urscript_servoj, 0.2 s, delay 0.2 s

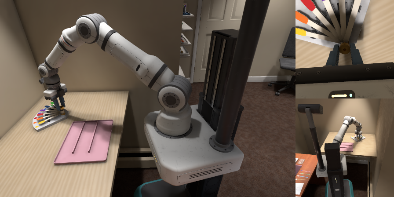R joints 36 51 78 0 51 -1, 584 -376 68, -1 0 -100, -57 -82 0, 25. Torso joints 484. Base. Camera 302 566 615, -20 -84 -51, -97 24 -2
servoj([0.6224, 0.8920, 1.3646, -0.0009, 0.8903, -0.0117])
rq_move(197)
set_torso([0.484])
set_base([0.000, 0.000, 0.0000])

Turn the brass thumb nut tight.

servoj([0.6234, 0.8920, 1.3662, 0.0032, 0.8860, 0.9177])
rq_move(255)
set_base([0.000, 0.000, 0.0003])
